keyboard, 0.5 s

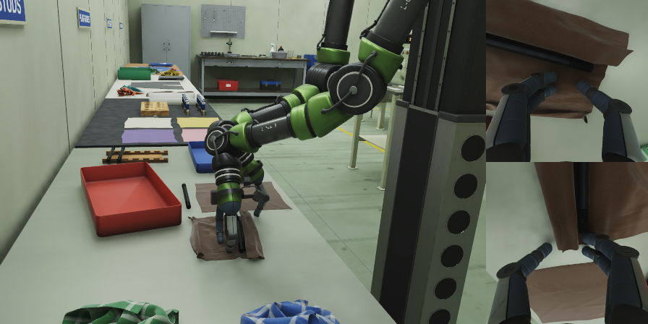R 25 478 1114, -1 100 0, -100 -1 -7, 45, tips 0 -32 145, 12 31 147, -12 30 146. L -20 479 929, 0 100 0, 24 0 -97, 30, tips 0 24 145, 12 -23 146, -12 -23 147. Base. Camera 1316, 1 29 96, 100 -4 0

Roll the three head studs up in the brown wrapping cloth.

R> a1 r10 w3 j1 x17 thumb 0 12 -3 index 0 -10 -3 middle 0 -9 -2 L> r11 i1 z14 thumb 0 6 0 index 0 -6 0 middle 0 -5 0
